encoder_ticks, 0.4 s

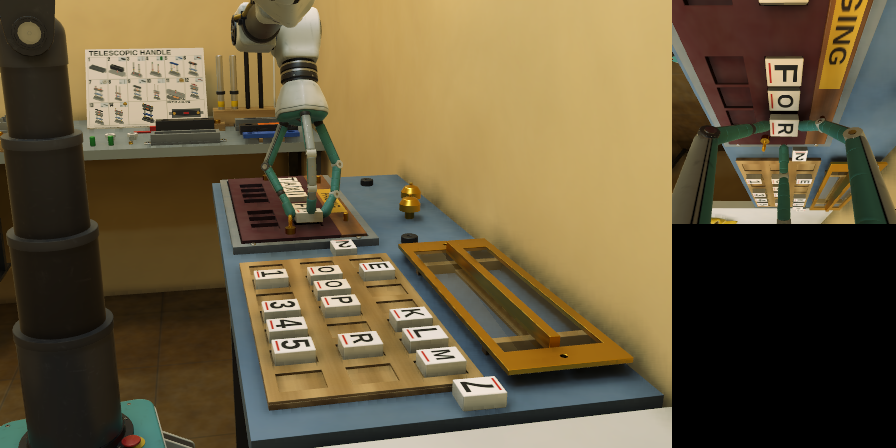R joints 54 37 -99 115 52 -100 125, 382 -198 43, -7 -40 -91, 78 -60 20, 41, tips 0 -29 199, 24 15 199, -19 11 197. Torso joints 525. Base. Camera 25 -1263 360, 34 90 -29, 94 -35 0
2658,2472,923,3354,2634,907,3468,41,0,-29,199,24,15,199,-19,11,197,525,0,0,2048

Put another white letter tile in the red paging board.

2658,2470,916,3354,2625,911,3456,26,0,-24,198,19,9,198,-19,11,197,525,0,0,2048
